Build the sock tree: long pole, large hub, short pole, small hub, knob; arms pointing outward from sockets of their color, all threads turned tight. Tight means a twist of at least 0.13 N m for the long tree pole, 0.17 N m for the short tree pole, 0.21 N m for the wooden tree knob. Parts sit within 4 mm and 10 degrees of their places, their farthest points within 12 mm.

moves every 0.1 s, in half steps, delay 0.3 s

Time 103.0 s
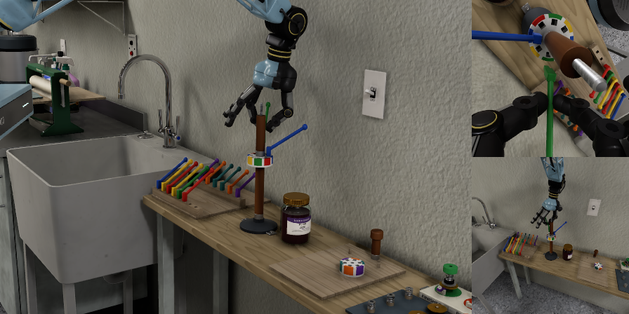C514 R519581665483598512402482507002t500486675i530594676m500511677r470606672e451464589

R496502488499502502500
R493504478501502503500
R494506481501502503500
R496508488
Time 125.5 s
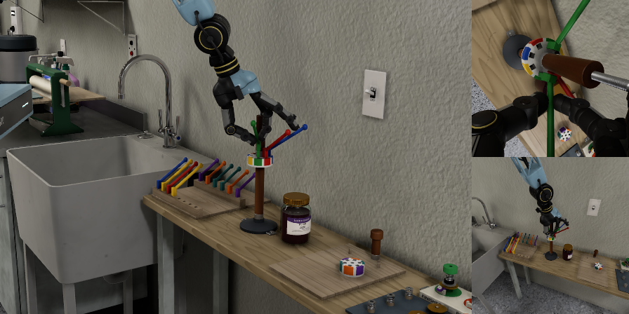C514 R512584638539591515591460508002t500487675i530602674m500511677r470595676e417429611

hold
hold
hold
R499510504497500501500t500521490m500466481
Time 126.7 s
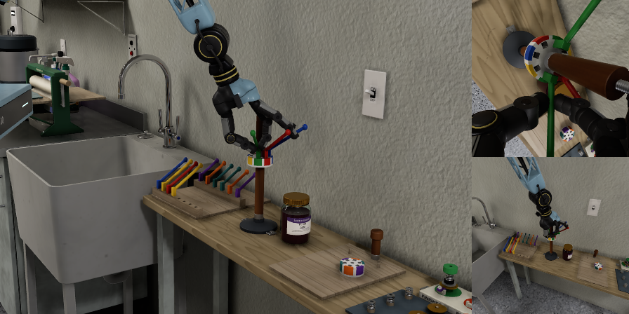C514 R512589637539591512591460508001t500488674i530602674m500512677r470595676e420432615

hold
R500506506501498503500t500512495i500503498m500479490
R500504504504498501500t500501500i500501500m500499500
Rt500499500m500500501
R499504502502498501500i500501499m500499500
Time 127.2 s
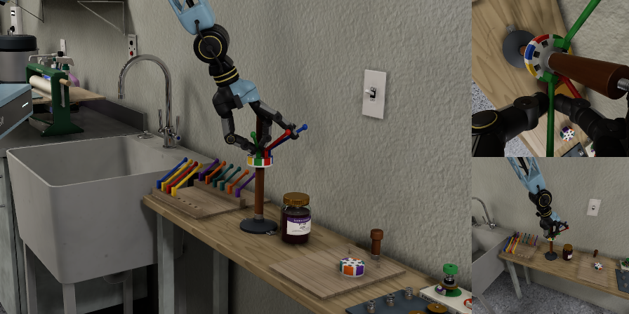C514 R512589637539591512591460508001t500488674i530602674m500512677r470595676e420432615

Rt500499499m500499499
R498498499504500501500t500498500m500500499r500502499
R493484497t500497500i500502499m500501499r500505497
R486468497i500501500
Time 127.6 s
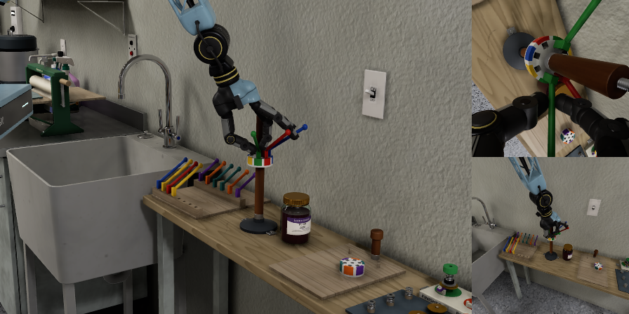C514 R512589638539591514591460508005t500486674i530602674m500514678r470595676e421432612

R477452504500496500500t500498500r500504498
R467444515499492502500i500509494m500501500r500509496
R458450533499478504500t500499501i500510493m500501501r500516491
R451464552498460506500t500498501i500516488r500518489
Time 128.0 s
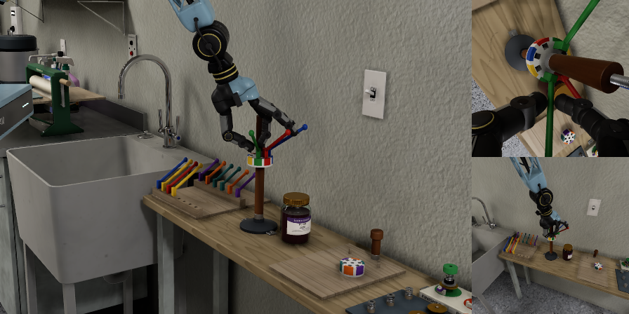C514 R510586637538591515591460508008t500484674i530604673m500515677r470598674e419430609

R448490566497446507500i500513490m500501501r500516489
R446510576496436509500i500510492m500501500r500511492
R446532580496426511500t500499501i500506494r500506495e543526476
R449546579494420511500r500503497
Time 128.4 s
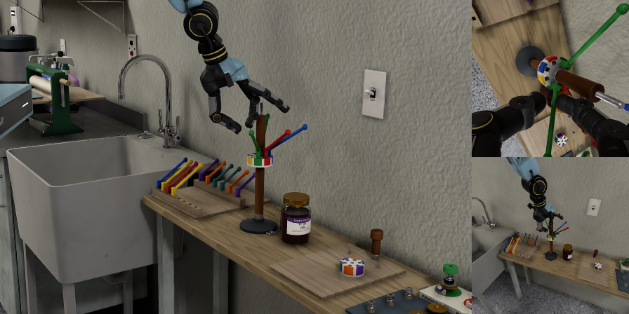C514 R501576644534592520589462523011t500482675i530613667m500516678r470613666e409423607

R453558574494416511500i500502498
R456564571493414508500i500505496r500503497
R457568569491414507500i500505496r500504496
R457572569490414505500i500504496
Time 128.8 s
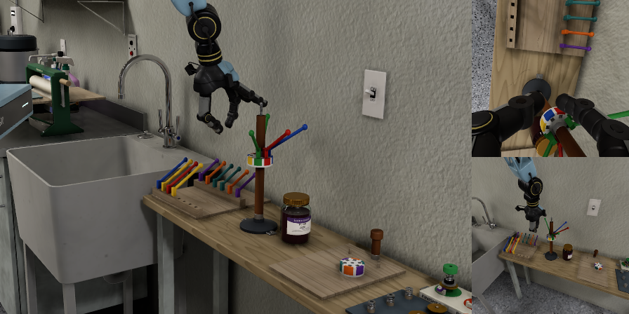C514 R490581661514595529567469567013t500481676i530621660m500517678r470622659e416427603

R456574567490416503500i500501499
R455574562489420500500i500501499
R456574560490424498500i500503497r500503497
R455574562491430496500
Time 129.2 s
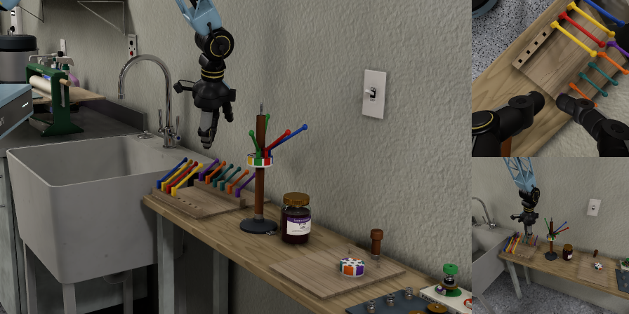C514 R480595676492597524514477596013t500481676i530624658m500517678r470622660e432441607

R456570556493440497500
R458562548495452496500
R470544534497468497500
R480526520497482497500r500503497
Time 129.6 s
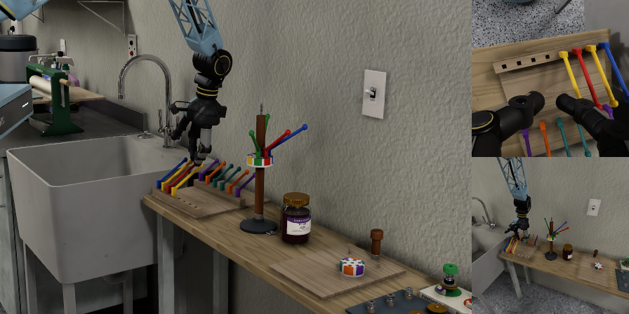C514 R470612688482598509458485590013t500481676i530622659m500517678r470621660e441455622

R491510507
R495504502500498500500
Rr500503497
hold
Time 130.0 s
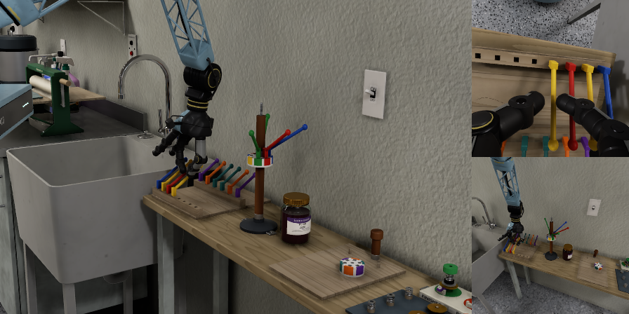C514 R463622696483599501436488576013t500481676i530622659m500517678r470621661e443462633

R500500500r500503497
R498512499502502501500r500503497
R494524498r500503497
R494530498r500503497
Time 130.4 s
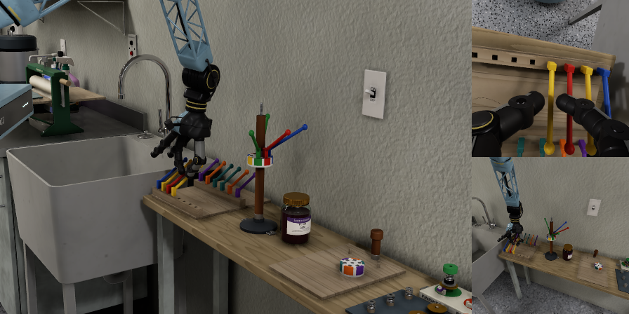C514 R463622697483599500435489575013t500481676i530622659m500517678r470619662e443463634

R495528502r500503497
R497518501
Rr500505496
Rm500502501r500506495
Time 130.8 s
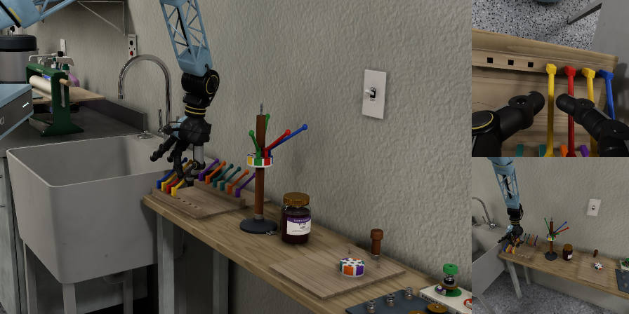C514 R462626696483598501436488576013t500481676i530622659m500517678r470617664e444465634

hold
Rt500502500i500503498m500501501r500507494
R500502500t500505500m500497501
Rt500505500
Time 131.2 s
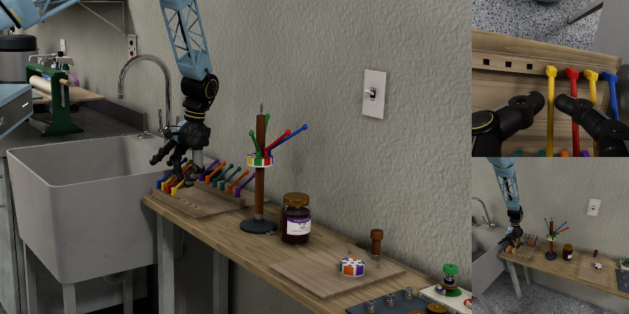C514 R462629696483598501436488576011t500481676i530622659m500515677r470618663e445467635

R499502497t500505500m500497501
Rt500501500m500499500
Rt500510495i500497503m500485493r500498501
Rt500519490i500493506m500471484r500495505
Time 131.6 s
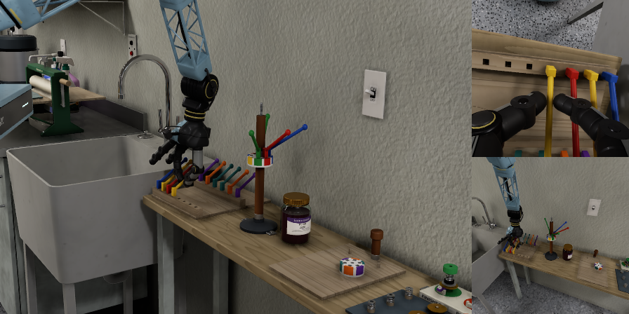C514 R462629697483598501436488576006t500484676i530624658m500513678r470624658e445467635

Rt500521489m500468482r500492507
R500500500t500515493i500492506m500476488r500492506
Rt500509496i500492506m500484493r500492506
Ri500492506r500492506
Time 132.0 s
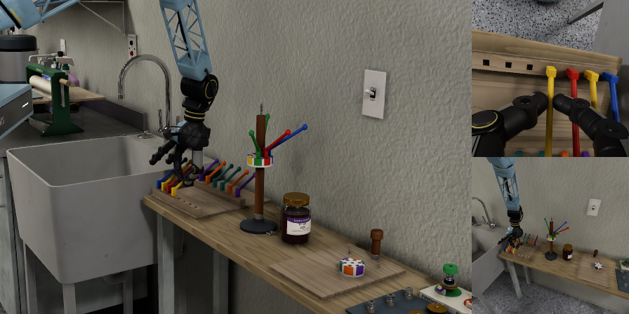C514 R462629696483598501436488576002t500486675i530622659m500512677r470622659e445467635

Ri500492505r500492505
Ri500492505r500492505
Ri500508494r500509493
Ri500514490r500514490
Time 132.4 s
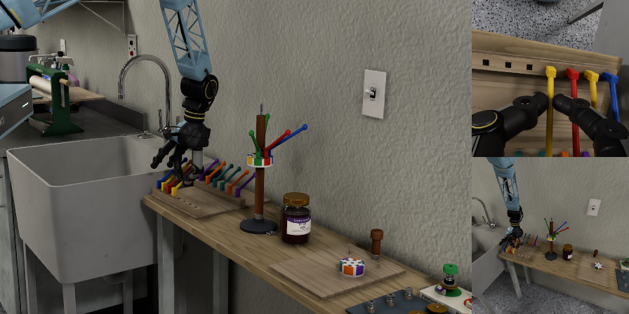C514 R462629696483598501436488576002t500486675i530613666m500512677r470613666e445467635

Rr500514490
Ri500511490r500511491
Ri500507494
hold
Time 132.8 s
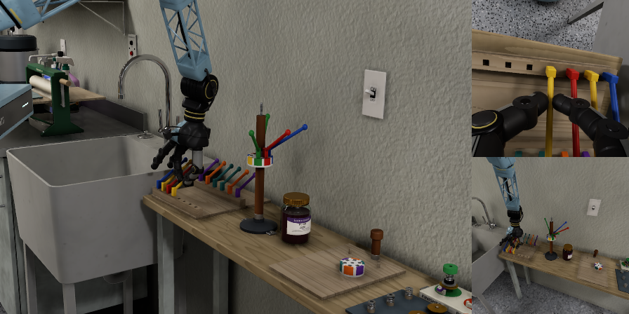C514 R462629696483598501436488576002t500486675i530615665m500512677r470615665e445467635

hold
hold
hold
hold
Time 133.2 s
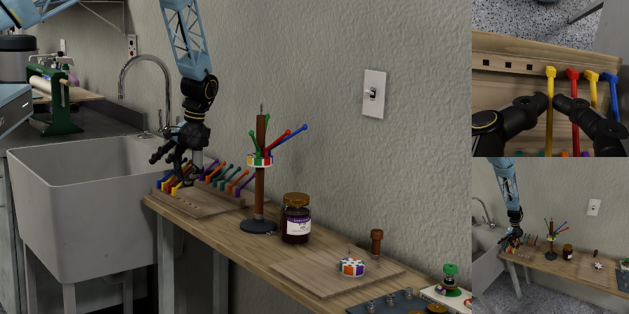C514 R462629696483598501436488576002t500486675i530626655m500512677r470626656e445467635

R500482500
R502464501
R508450496
R516444491
R530430483501502498500
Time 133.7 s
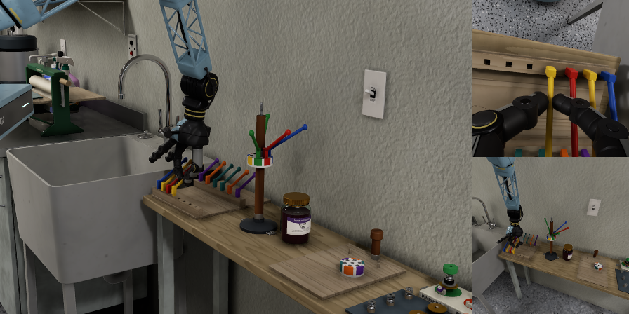C514 R462627697483598501436488576002t500486675i530626655m500512677r470626656e445466635

R541416477503502497500e478450457
R550410470505502498500
R554410465506504496500
R557414462507504494500
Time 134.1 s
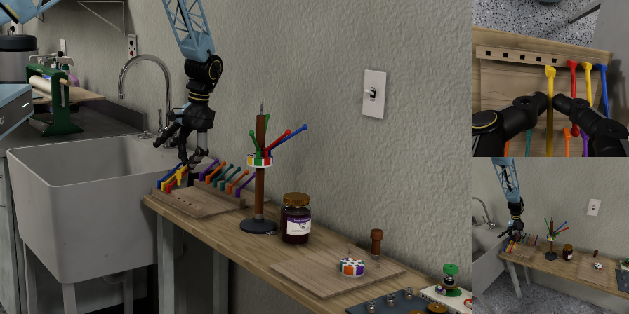C514 R466613694484599502436488576002t500486675i530626655m500512677r470626656e441458629

R558418460505504493500
R565424458504504495500
R569430458506504496500
R576436456506502496500
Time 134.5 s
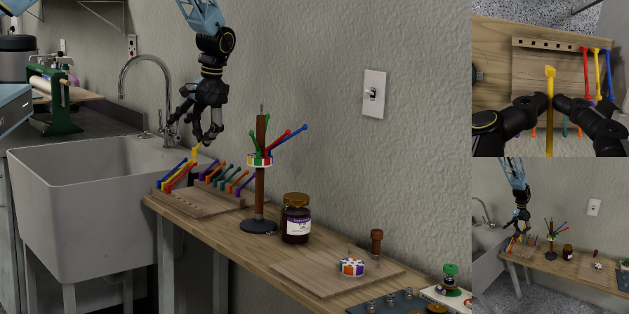C514 R478594686488599507437487577002t500486675i530626655m500512677r470626656e436447617

R577440454
R583446456
R589454456
R593462456498502499500
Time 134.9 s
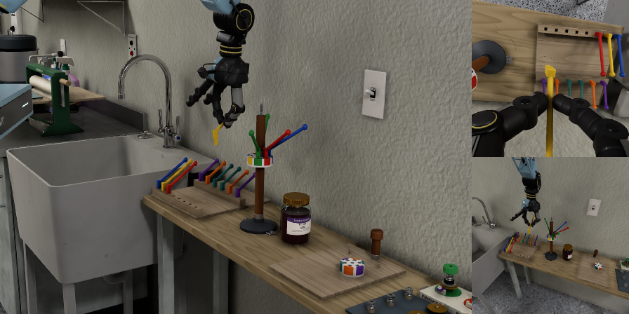C514 R493579677492599511438486578002t500486675i530626655m500512677r470626656e433442606

R595474459
R589494461
R581514462
R561536469
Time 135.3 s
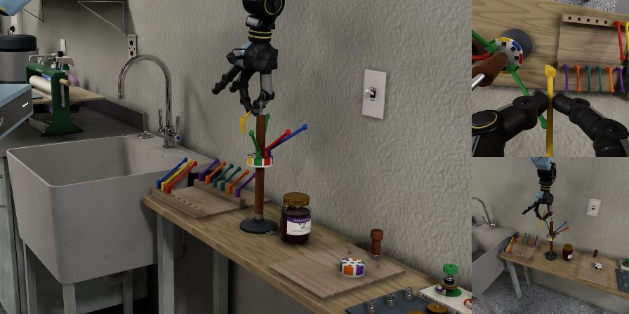C514 R512569668492599511439486578002t500486675i530626655m500512677r470626656e436445600

R538550478
R518548487
R507534494
R499516497
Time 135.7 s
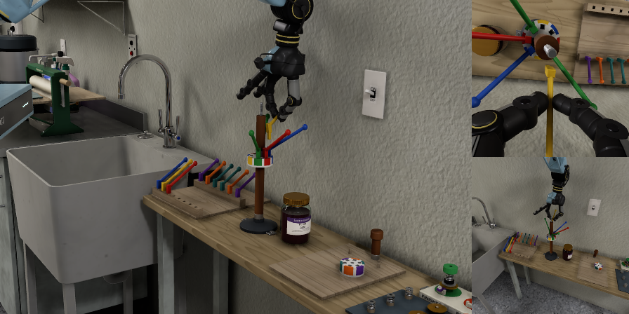C514 R528574660491599511439486578002t500486675i530626655m500512677r470626656e444455598

R498506499
hold
hold
R488502491499502497500
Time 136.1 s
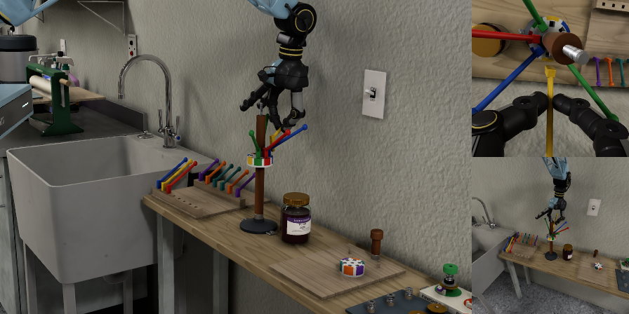C514 R529580659492599511439486578002t500486675i530626655m500512677r470626656e448459598

R478504485500504496500
R479504488
R489506494
R499510497
R501512498
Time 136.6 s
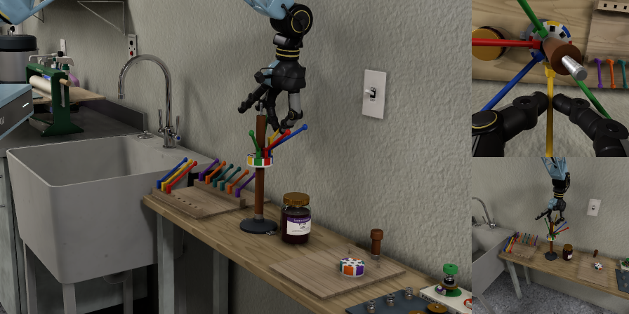C514 R527581658494599510440488579002t500486675i530626655m500512677r470626656e446456597

R498514499
R498516499
R498512499
hold
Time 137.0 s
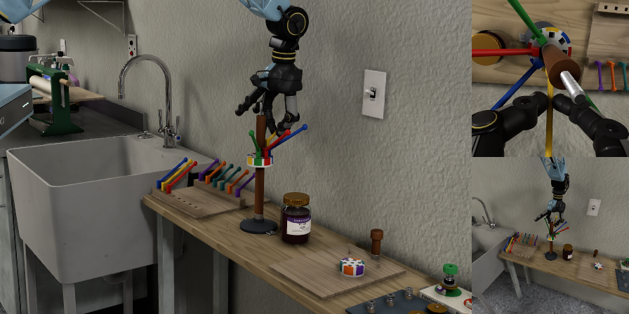C514 R526582657494599511440488579002t500486675i530626655m500512677r470626656e445456597

hold
R495516496503500499500
R493526495504500495500
R495524496505500493500
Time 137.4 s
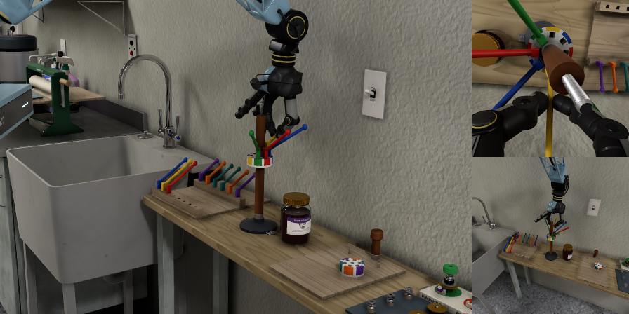C514 R526584657494599511440488579002t500486675i530626655m500512677r470626656e446457597

R497516497505502493500
hold
R495510496503500499500
R494512498
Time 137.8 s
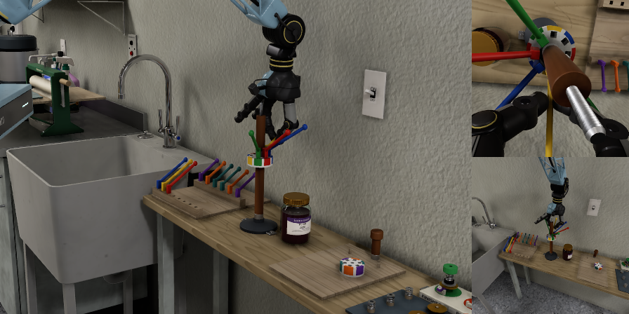C514 R526587657498599513440488579002t500486675i530626655m500512677r470626656e446456595

hold
Rt500507497m500488495
R494510498496500505500t500502499m500496499
R497508497495500507500t500499500m500500501
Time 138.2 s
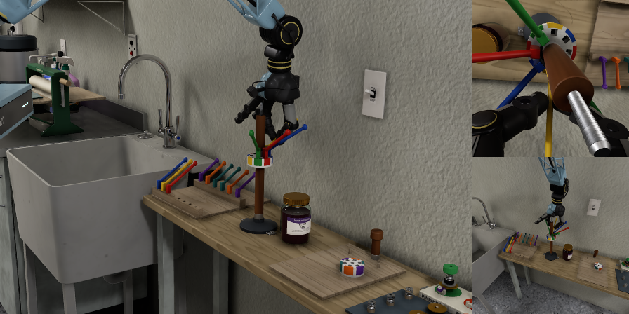C514 R526587657500599515440488579002t500486675i530626655m500512677r470626656e445456594

R496508499495500507500m500501500
R496506499t500499500
R498502499497500503500t500499500m500501499
R500500500t500498500
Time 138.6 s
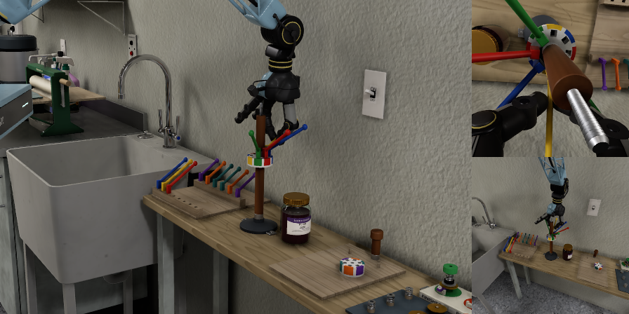C514 R526587657498599514440488579004t500485675i530626655m500512677r470626656e446456595

R502500501497500503500m500501500
R500496500m500501500
R501480498
R499464497
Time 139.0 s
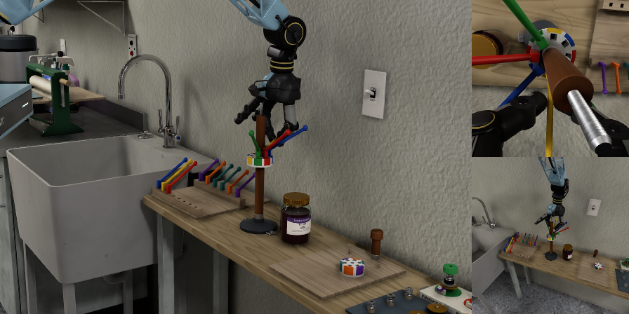C514 R526588657495599512440488579007t500484675i530626655m500514677r470626656e447458596

R493458506t500499500i500499501m500501500r500499501
R482462519499498502500m500502501
R463470537497498503500t500499501
R444478554t500499501i500499501
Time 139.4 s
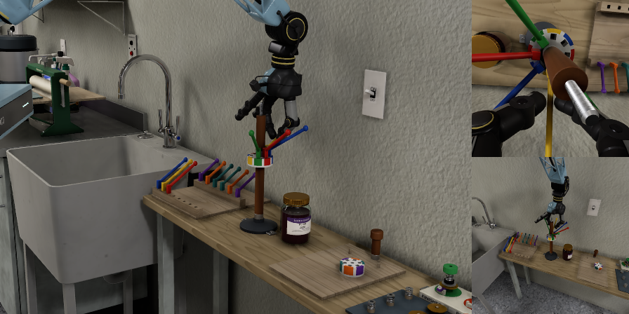C514 R526584656494599511441488579009t500483675i530626655m500515677r470626656e446456596

R426500562497500501500
R419520562495500502500
R416538558494498504500
R417546556
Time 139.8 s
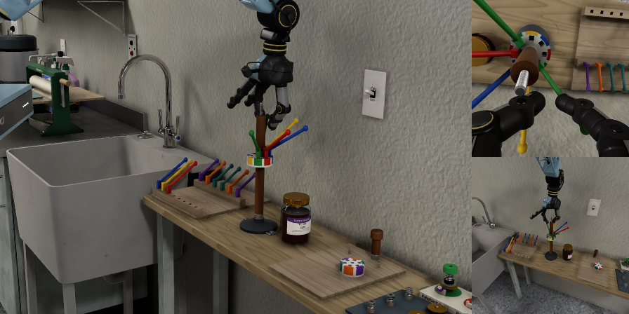C514 R518577664493599509440488579012t500482676i530625656m500516678r470625657e441451600

R418552553497498503500
R422556550497498503500
R422562548495498502500
R424566544495500502500
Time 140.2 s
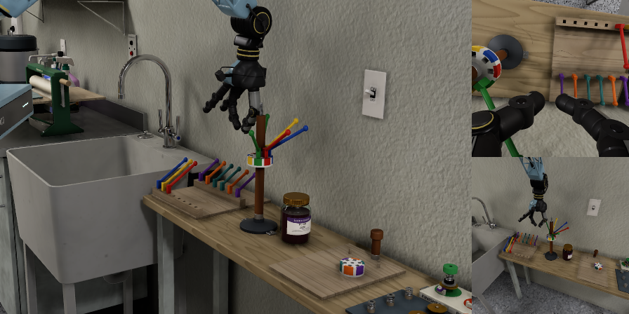C514 R500585676492599506440490579012t500481676i530625657m500516678r470625657e438448609

R424568544497500503500
R424570542496498505500
R427570541497498503500
R427570541497498503500
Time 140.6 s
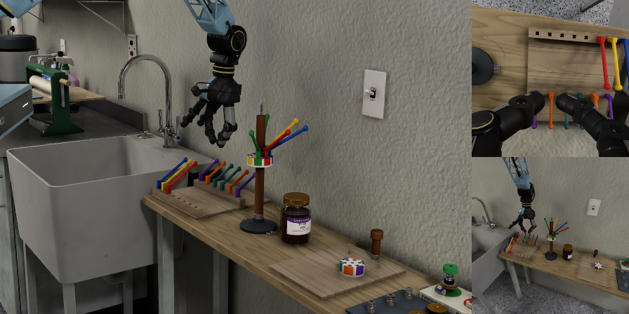C514 R484598686490599502439492579012t500481676i530625657m500516678r470625657e438450620

R430566538
R438560534497500501500
R454542526
R472526517
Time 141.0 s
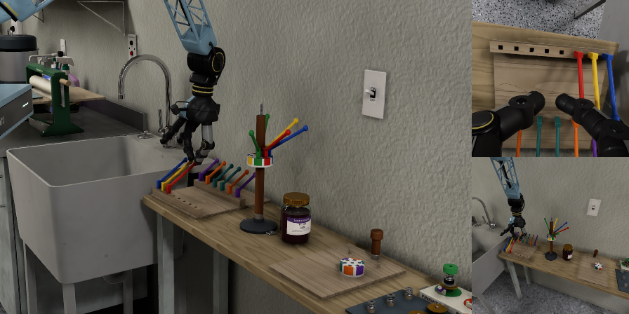C514 R468613696487599499439493579012t500481676i530625657m500516678r470625657e439456632

R489512507500500500500
hold
hold
hold
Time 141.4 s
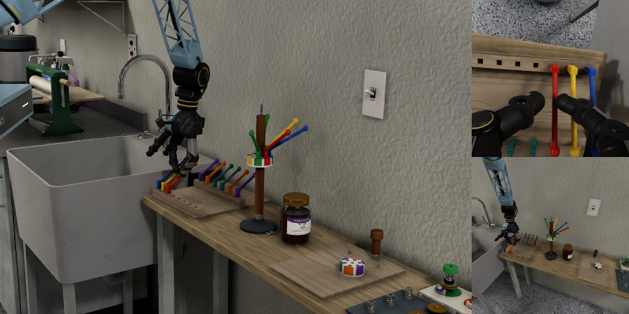C514 R458623701487599498439494579012t500481676i530625657m500516678r470625657e438461642

R498510499500498500500
R496524500
R496530500
R497528501
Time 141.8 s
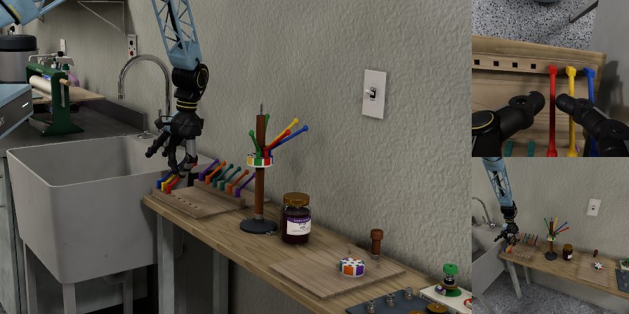C514 R457623702487599497438494579012t500481676i530625657m500516678r470625657e438461642

R498516499
Rm500502501
hold
Rm500504502
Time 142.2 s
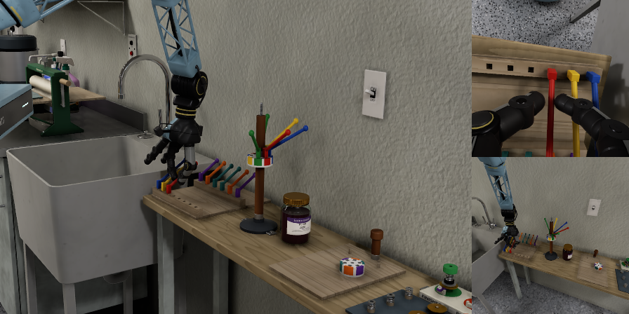C514 R457629702487599497438494578010t500481676i530625657m500514677r470625657e440465644

Rm500505502
Rt500502500m500502502
R501504498t500506500m500497501
R500506496
R500504496t500506500m500495500
Rt500503498m500494497r500499501
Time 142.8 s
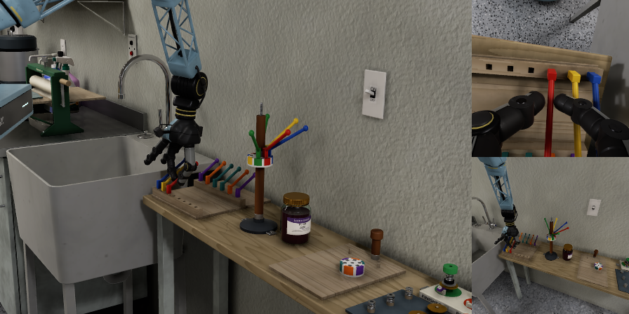C514 R457629701487599498438494578010t500481676i530625657m500514677r470625657e440465644

Rt500510495i500496503m500482492r500496503
Rt500517491i500493506m500471485r500492506
R501502498t500520490i500492507m500470483r500492507
Ri500492506m500470484r500492506
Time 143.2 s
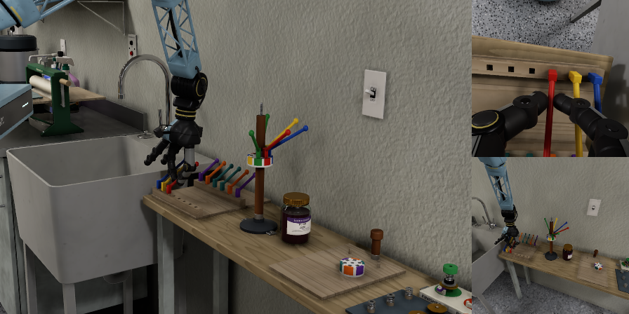C514 R457630701487599498438494578004t500485677i530625657m500513679r470625657e440465644

Ri500492506r500492506
Ri500492506r500491506
Ri500492505
Ri500492505r500501499
